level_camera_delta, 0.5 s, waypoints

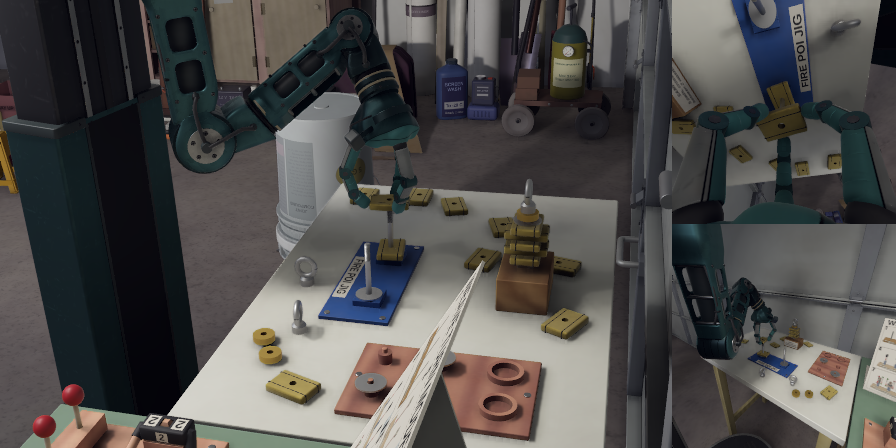R 46 535 1256, 0 100 0, -52 0 85, 47, tips 0 -30 152, 28 16 152, -29 16 152. Base. Camera 647, -2 42 91, 100 5 0

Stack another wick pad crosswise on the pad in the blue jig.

R501507500500501500497t500501500i499499500m502499500 B500500500
